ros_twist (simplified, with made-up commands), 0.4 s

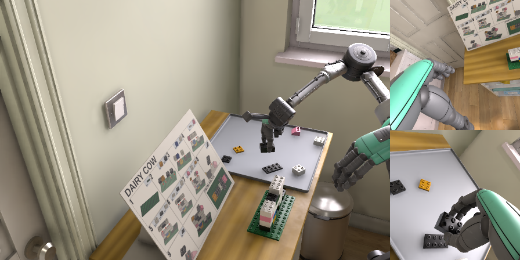R 456 -393 95, -1 0 -100, 0 -100 0, 27, tips 15 24 124, 24 66 125, 6 66 125, -10 40 64, -21 40 58. L 349 95 346, 0 0 -100, -100 0 0, 96, tips 15 12 123, 21 -106 124, 4 -106 125, -13 -107 122, -28 -104 102. Base. Camera 691 751 909, 1 -84 -54, -100 2 -5

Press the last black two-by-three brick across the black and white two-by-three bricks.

right_twist: {linear: {x: 0.023, y: 0.157, z: 0.050}, angular: {x: 0.00, y: 0.01, z: 0.71}}
right_gripper: {position: 0.013}
right_thumb: {thumb_x: 0.000, thumb_y: 0.000, thumb_z: 0.000}
right_index: {index_x: -0.001, index_y: -0.003, index_z: 0.000}
right_middle: {middle_x: 0.001, middle_y: -0.004, middle_z: 0.000}
right_ring: {ring_x: 0.000, ring_y: 0.000, ring_z: -0.010}
right_little: {little_x: 0.000, little_y: 0.002, little_z: -0.008}
left_twist: {linear: {x: 0.000, y: 0.000, z: 0.000}, angular: {x: 0.00, y: 0.00, z: 0.00}}
left_gripper: {position: 0.096}
left_thumb: {thumb_x: 0.000, thumb_y: 0.000, thumb_z: 0.000}
left_index: {index_x: 0.000, index_y: 0.000, index_z: 0.000}
left_middle: {middle_x: 0.000, middle_y: 0.000, middle_z: 0.000}
left_ring: {ring_x: 0.000, ring_y: 0.000, ring_z: 0.000}
left_little: {little_x: 0.000, little_y: 0.000, little_z: 0.000}
cmd_vel: {linear: {x: 0.000, y: 0.000}, angular: {z: 0.000}}
